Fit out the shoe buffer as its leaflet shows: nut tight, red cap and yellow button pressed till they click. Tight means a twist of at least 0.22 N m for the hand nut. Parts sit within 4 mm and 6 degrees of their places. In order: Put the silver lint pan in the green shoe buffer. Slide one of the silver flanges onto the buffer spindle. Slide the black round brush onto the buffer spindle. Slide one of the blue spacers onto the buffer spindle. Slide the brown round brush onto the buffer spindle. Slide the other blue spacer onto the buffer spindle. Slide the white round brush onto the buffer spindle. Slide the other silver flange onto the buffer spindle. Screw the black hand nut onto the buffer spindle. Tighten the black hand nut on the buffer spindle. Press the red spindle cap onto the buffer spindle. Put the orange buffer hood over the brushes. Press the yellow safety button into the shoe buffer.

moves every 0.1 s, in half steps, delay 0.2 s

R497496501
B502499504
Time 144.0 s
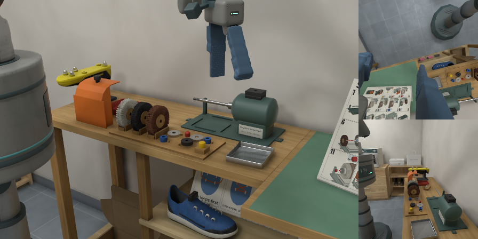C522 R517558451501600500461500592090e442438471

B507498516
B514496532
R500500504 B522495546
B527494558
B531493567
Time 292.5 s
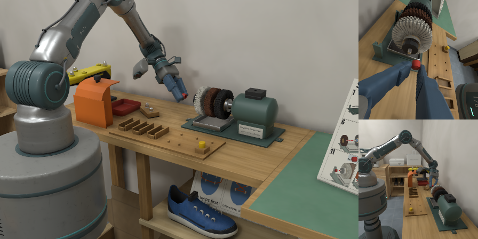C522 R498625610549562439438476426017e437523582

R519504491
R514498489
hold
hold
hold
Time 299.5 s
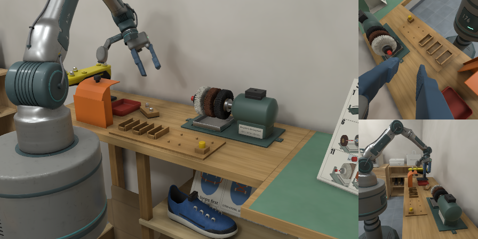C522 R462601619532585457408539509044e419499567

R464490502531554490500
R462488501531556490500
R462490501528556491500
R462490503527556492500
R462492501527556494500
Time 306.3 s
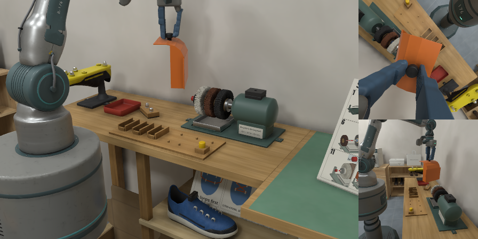C522 R489563605499600500400499494026e429483534

R560482483499444497500
R560484483501444498500
R562486484501444498500
R565486483499446497500
R567488482499452497500
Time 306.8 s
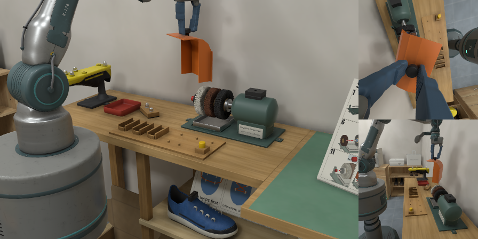C522 R506559601500600500417500444026e437486536

R567492482501462498500
R565496483501472498500
R559506485499482497500
R550516487499488497500
R530524491
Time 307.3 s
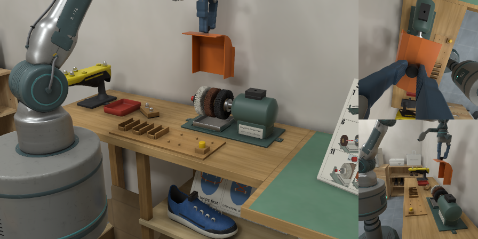C522 R524559597500600500440500420026e449493539

R511526494501498498500
R501514498
R496502498
hold
hold
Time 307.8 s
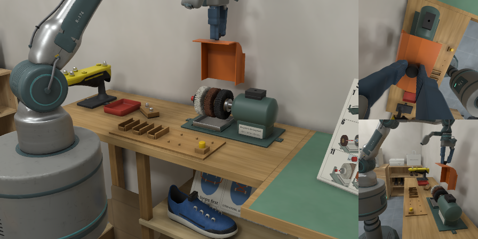C522 R528564595501600500443500418026e452495539

hold
hold
R496496500
R495496502
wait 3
R497512501501500498500
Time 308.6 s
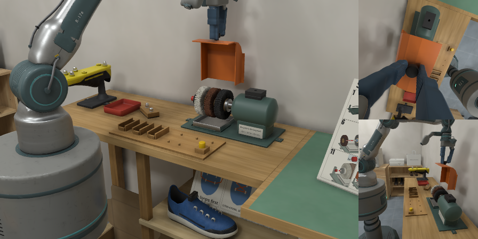C522 R528564596501600500443500418026e451495540

R495530502
R494544504499500497500
R493550506498500495500
R493552506
R493550506499498497500
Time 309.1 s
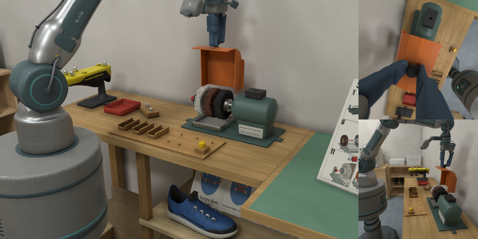C522 R528573597503600499443501418026e451495540

R495538502499498497500
R496528500
R496520498
R496518498499500497500
R496514500
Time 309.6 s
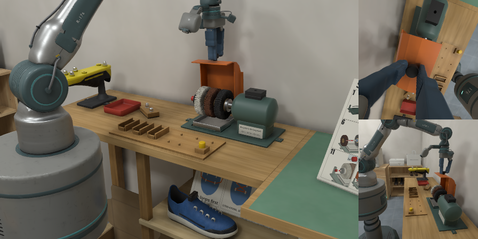C522 R527584598505600498443501418026e452496542

R493508501
R496506500504500502500
R499502497505500504500
R504502495507500505500
R507502494505500504500
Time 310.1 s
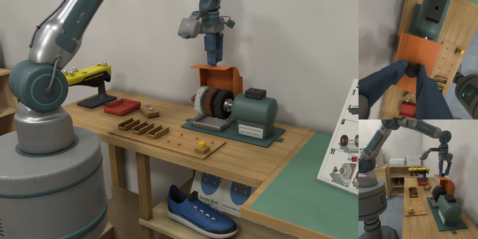C522 R527587598504600498443501418026e452497542

R504502495503502503500
R503504497504500502500
R502502496
hold
R497496501501502498500
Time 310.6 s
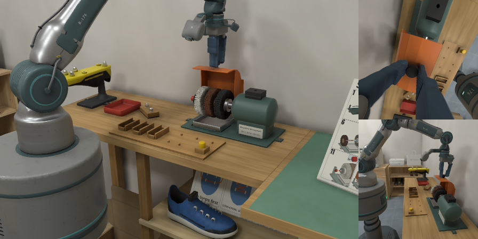C522 R528589597500600501443501418026e455498542

hold
hold
R498508499
R498520499
R498530499
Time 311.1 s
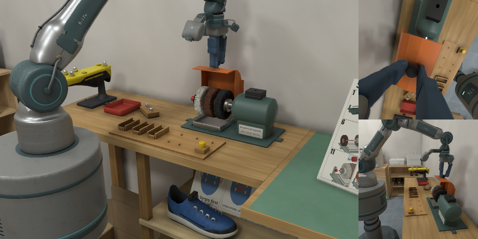C522 R528591597501600501443501418026e455499542

R498532499
R498534499
R498532499501500498500
R497528501
R497520501
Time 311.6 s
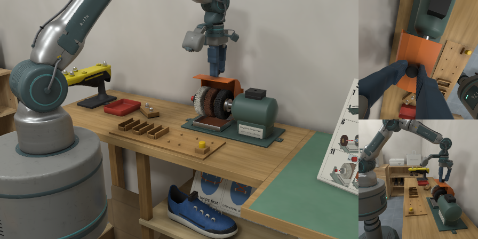C522 R528599596501600501443501418026e457501543

R498512499
R498508499500500500514
hold
hold
hold
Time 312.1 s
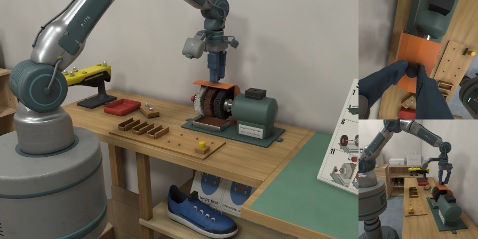C522 R528603597501600500443501418040e458502544

hold
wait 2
R496482498
R495464496
R493456486
R489462471
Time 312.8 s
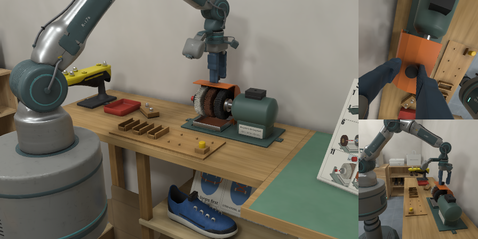C522 R528602597501600500443501418040e457501543

R481478444499500502500
R475494417497500503493
R472512396494500504500
R467524387494500504500
R466532384493500506500
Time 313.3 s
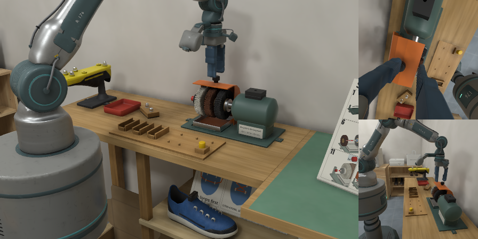C522 R523597579499600499443499418033e451493534

R467538387493500506500
R470546390491500505500
R468554394491500505500
R469564401491500505500
R473574412491500505500
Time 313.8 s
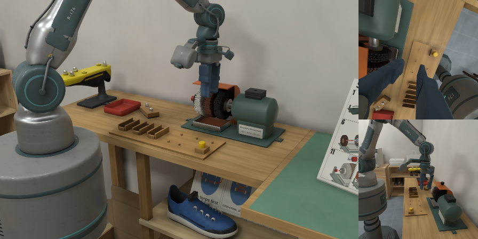C522 R516607552495600494443493418033e449488523

R479582434494500504500
R485582459495500502500
R491562481
R494540493
R497518497
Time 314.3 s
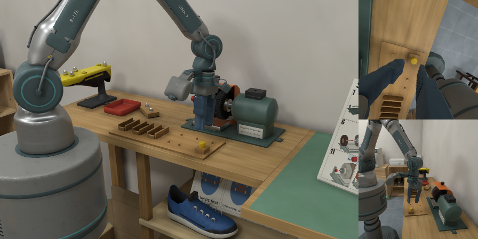C522 R511630534491599489444486419033e459493522

hold
hold
hold
R497510501
R499524502
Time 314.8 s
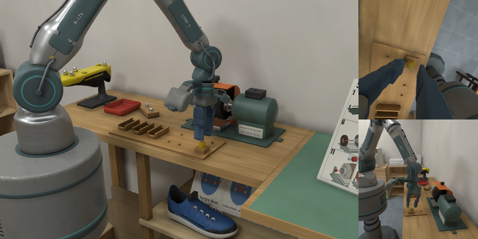C522 R511632534492599489443486419033e460495522

R499528502
R499524502
R499516502
R499510502
R499504502
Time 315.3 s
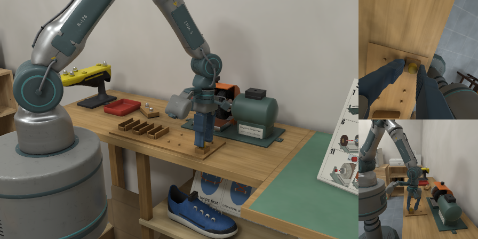C522 R512639535492599489443486419033e464498524

hold
hold
R498496499500500500467
hold
hold
hold
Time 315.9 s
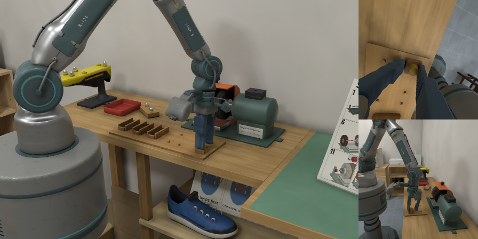C522 R512640535492599489444486419031e465499524

hold
hold
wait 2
R498482499
R499464502
R509446508
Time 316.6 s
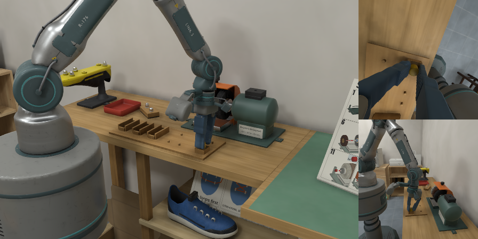C522 R512639535492599489444486419019e464498524

R523438517
R541430531
R558424543
R569424552
R572426554
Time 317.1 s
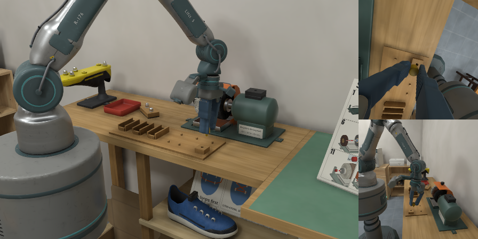C522 R521622541492599489443486419019e460495524

R574430555501502498500
R576432555
R579436559
R579438559
R577446558
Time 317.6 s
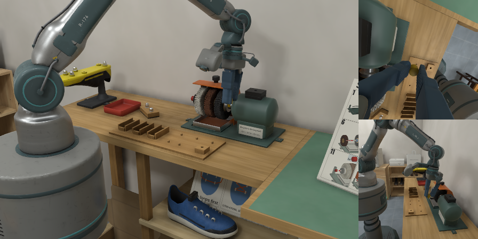C522 R539605554492599489443486419019e466502529

R572454554
R559474544
R543492532
R522510519
R508518508
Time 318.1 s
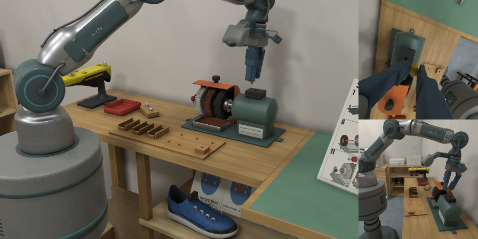C522 R558594568491599489443486419019e478519537

R500514500
hold
hold
hold
R496506500
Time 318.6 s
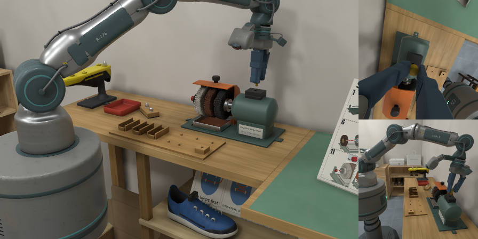C522 R560597569492599489443487419019e480521538

R493514501501498498500
R493514501
R496508500
R497508501501500498500
R498508499
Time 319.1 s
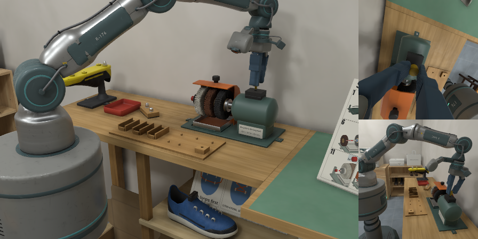C522 R560600570493599489444487418019e479520538

R496502498
hold
hold
hold
R497502501
R497506501
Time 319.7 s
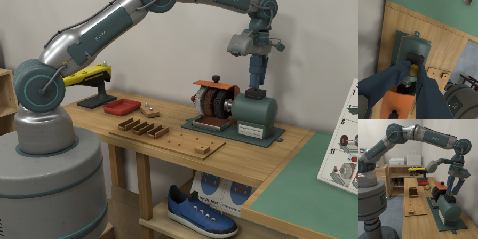C522 R560601570493599490443488418019e479520538

R496508500
R496508500
R496506498
R496504498
hold
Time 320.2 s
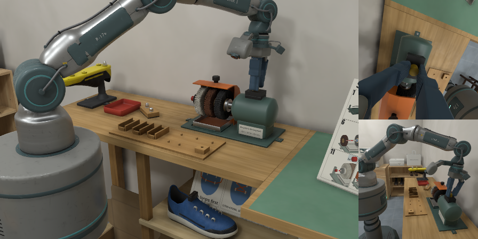C522 R560603570494599490443488418019e479521538

hold
R496498500
R496492500
R496490500
hold
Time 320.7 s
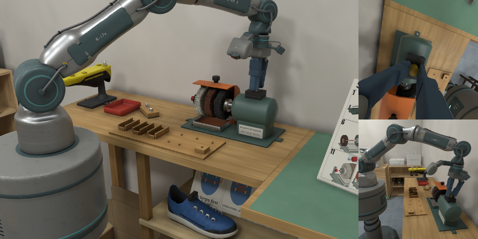C522 R560604570493599489444487418019e479521538

hold
R496496500500500500500
hold
hold
hold
hold
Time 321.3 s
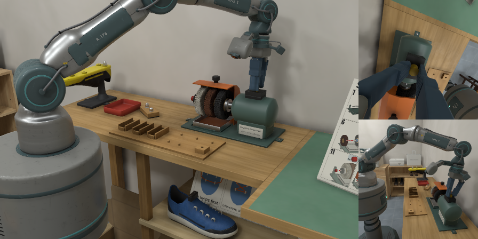C522 R560604570493599489444487418019e480521538

hold
hold
hold
R496496500500500500515
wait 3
R498498499
hold
R498494499
R496478498501500498500
R492458492501500498526
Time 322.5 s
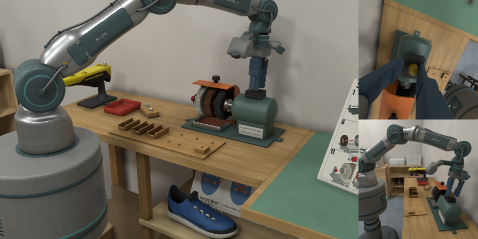C522 R560603570493599489444487418034e480521538

R483436479
R475426467
R470424463
R472432464
R477448472
